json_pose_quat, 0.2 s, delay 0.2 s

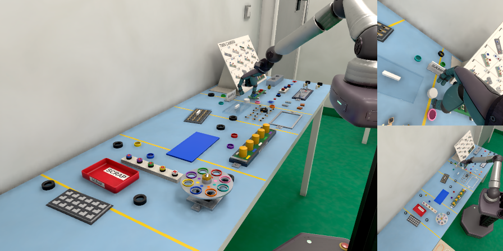R 412 -525 48, 0 0 -100, 87 -50 0, 44, tips 15 18 124, 23 76 125, 6 76 125, -10 40 66, -21 39 60. Base. Camera 420 962 517, 18 -90 -41, -98 -19 0
{"arm": {"position": [0.412, -0.525, 0.048], "rotation": [0.001, 0.865, 0.501, -0.001], "gripper": 0.044, "thumb": [0.015, 0.018, 0.124], "index": [0.023, 0.076, 0.125], "middle": [0.006, 0.076, 0.125], "ring": [-0.010, 0.040, 0.066], "little": [-0.021, 0.039, 0.060]}, "base": [0.000, 0.000, 0.000]}

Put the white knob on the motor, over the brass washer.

{"arm": {"position": [0.412, -0.525, 0.017], "middle": [0.006, 0.077, 0.125], "ring": [-0.011, 0.041, 0.066]}}
